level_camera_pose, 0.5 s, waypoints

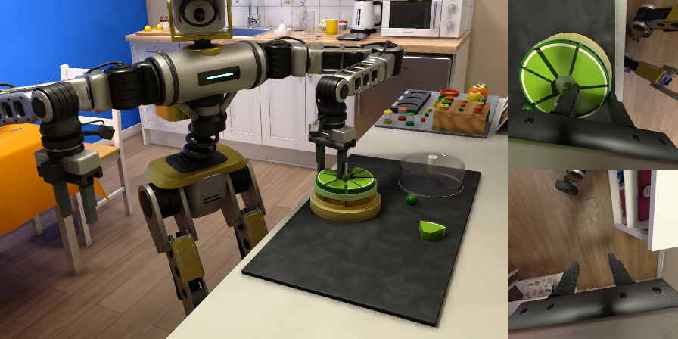R -342 414 812, 0 100 0, 88 0 -47, 53. L 169 500 1150, 0 100 0, -67 0 74, 53. Base. Camera 1411, -2 39 92, 100 5 0
R414604453500600500588500453053 L542625537500600500433500574053 B500500500

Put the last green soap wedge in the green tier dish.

L543613537500600500434499576053
